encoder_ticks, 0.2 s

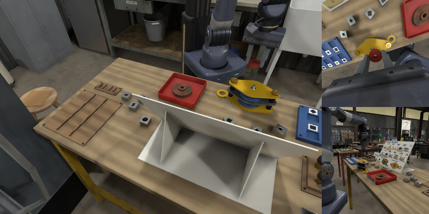R joints 17 18 74 0 88 -143, 462 -122 208, 1 -1 -100, -80 -60 0, 37. Torso joints 380. Camera 916 -630 607, -67 22 -70, 36 93 -6
2238,2251,2887,2043,3048,417,37,380

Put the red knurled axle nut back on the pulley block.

2201,2253,2904,2044,3029,225,0,380
